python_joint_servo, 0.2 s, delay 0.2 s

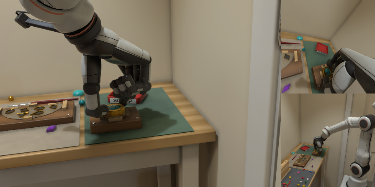R joints 28 -6 127 -28 27 24, 507 -253 30, 1 -1 -100, 74 -67 1, 22, tips 24 36 155, 24 97 157, 9 62 106, -14 57 94, -30 55 85. Torso joints 325. Camera -144 -270 289, 94 -5 -33, -8 -100 -6
arm.servo_j([0.494, -0.098, 2.215, -0.489, 0.469, 0.418])
arm.gripper.move(0.022)
arm.move_thumb(0.024, 0.036, 0.155)
arm.move_index(0.024, 0.097, 0.157)
arm.move_middle(0.009, 0.062, 0.106)
arm.move_ring(-0.014, 0.057, 0.094)
arm.move_little(-0.030, 0.055, 0.085)
torso.move(0.325)

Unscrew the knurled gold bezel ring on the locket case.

arm.gripper.move(0.006)
arm.move_thumb(0.024, 0.040, 0.154)
arm.move_index(0.024, 0.092, 0.155)
arm.move_middle(0.009, 0.062, 0.102)
arm.move_ring(-0.014, 0.057, 0.091)
arm.move_little(-0.030, 0.056, 0.083)
